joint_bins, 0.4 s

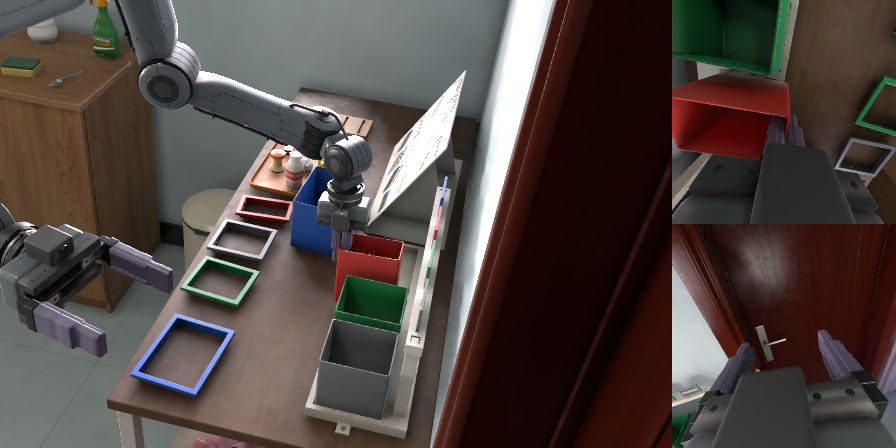R joints -33 19 -12 135 21 -12 6, 438 -246 1287, 100 0 -4, 0 -100 0, 94. L joints 2 8 23 73 -39 -71 -62, 410 383 910, 7 -7 -100, -97 -23 -5, 7. Torso joints 719. Base. Camera 815 -651 1797, -30 75 -59, 90 44 9

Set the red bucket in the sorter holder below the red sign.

128 128 128 128 128 128 128 255 140 133 123 112 133 131 126 0 128 128 128 128
